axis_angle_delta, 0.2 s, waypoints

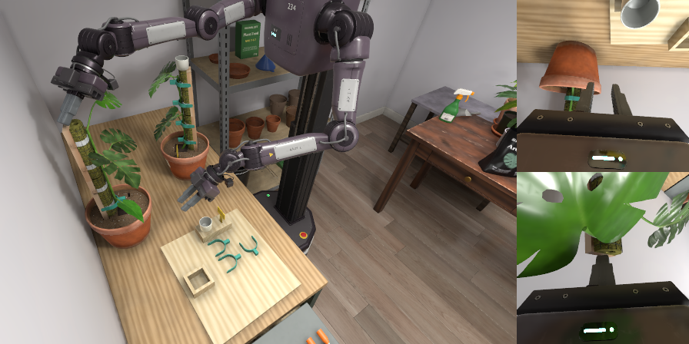R 825 63 1263, 62 48 -61, -62 78 -1, 0. L 607 185 950, 78 -7 -62, 9 100 1, 29. Base. Camera 780 789 1665, -45 -58 -68, -83 55 8

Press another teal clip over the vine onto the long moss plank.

right position: -0.2 -0.1 -1.7; rotation: -0.42 0.90 -0.09 1.9; gripper: 0.0
left position: -6.3 7.1 -3.4; rotation: 0.31 0.61 0.73 0.2
base: 0.1 0.0 -0.1
